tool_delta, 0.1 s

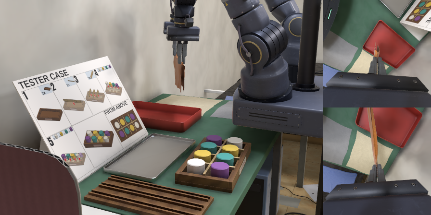R 55 240 1594, -8 100 -1, -100 -8 -6, 3. L 67 241 1406, -5 100 2, -100 -5 -7, 3. Base. Camera 472, -1 28 96, 100 2 0

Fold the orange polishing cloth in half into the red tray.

R518527508497501485503 L516503505498500485503 B500500500
